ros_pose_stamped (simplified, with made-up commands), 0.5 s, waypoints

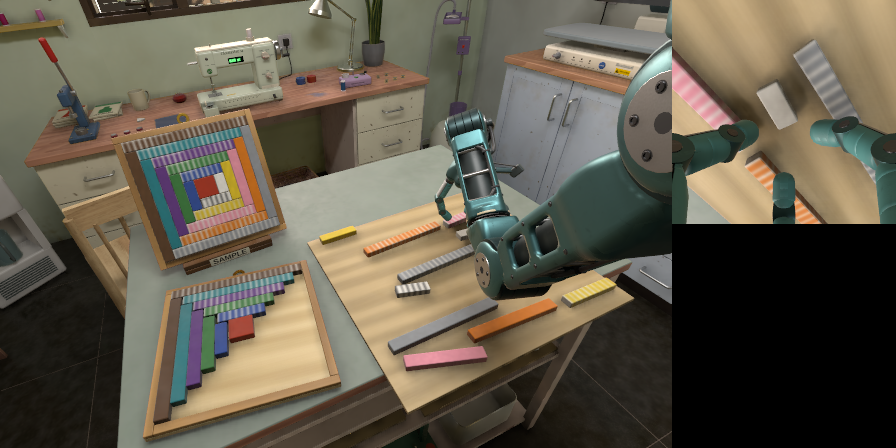R 428 -308 74, 0 1 -100, -19 98 1, 46, tips 0 -31 152, 27 16 152, -27 16 152. Base. Camera 73 330 583, 64 -48 -60, -64 -76 -7
pose: {position: {x: 0.4276, y: -0.3079, z: 0.0735}, orientation: {x: -0.094, y: 0.996, z: 0.006, w: 0.002}}
gripper: {position: 0.0458}
thumb: {thumb_x: 0.0000, thumb_y: -0.0307, thumb_z: 0.1524}
index: {index_x: 0.0272, index_y: 0.0157, index_z: 0.1520}
middle: {middle_x: -0.0272, middle_y: 0.0157, middle_z: 0.1524}
base: {forward: 0.0000, left: 0.0000, turn_left: 0.000}

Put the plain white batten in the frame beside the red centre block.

pose: {position: {x: 0.4243, y: -0.3259, z: 0.0718}, orientation: {x: -0.069, y: 0.998, z: 0.000, w: 0.001}}
gripper: {position: 0.0464}
thumb: {thumb_x: 0.0000, thumb_y: -0.0316, thumb_z: 0.1525}
index: {index_x: 0.0282, index_y: 0.0166, index_z: 0.1522}
middle: {middle_x: -0.0265, middle_y: 0.0156, middle_z: 0.1527}
